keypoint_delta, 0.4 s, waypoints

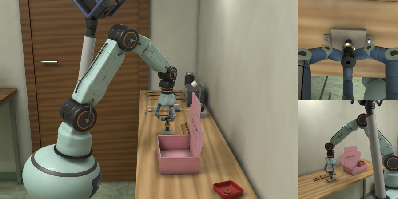R 92 609 1765, 1 100 0, -46 1 -89, 17, tips 0 -17 131, 16 7 131, -14 7 131. Base. Camera 681, 0 27 96, 100 0 0

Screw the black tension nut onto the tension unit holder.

R500499500501500504498500496t500497500i503502500m497501500 B500500500
